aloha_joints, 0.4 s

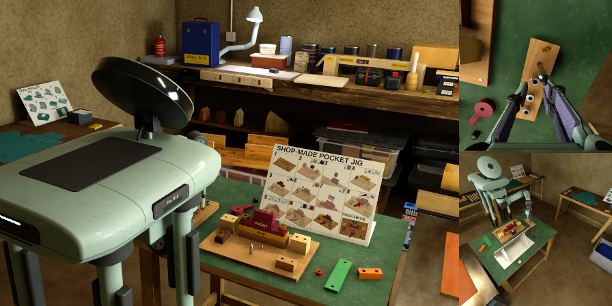R joints -83 102 78 119 73 94 127, 606 152 911, 0 0 -100, -27 96 0, 29. Torso joints 617. Base. Camera -629 -658 1691, 82 45 -36, 49 -87 2
[-1.453, 1.783, 1.361, 2.070, 1.278, 1.648, 2.212, 0.24, 0.617, 0.000, 0.000, 0.000]

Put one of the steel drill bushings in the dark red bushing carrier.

[-1.455, 1.773, 1.379, 2.090, 1.300, 1.633, 2.202, 0.24, 0.617, 0.000, 0.000, 0.000]
